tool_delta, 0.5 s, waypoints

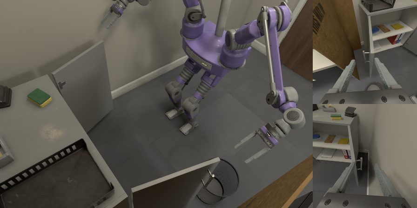R -281 799 1279, -63 59 -50, -62 0 78, 60. L 408 809 401, -69 64 -32, -42 0 91, 60. Camera 1666, 5 78 62, 100 -6 0

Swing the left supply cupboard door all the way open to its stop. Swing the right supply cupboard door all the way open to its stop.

R504499495500500500500 L504501496500500500500
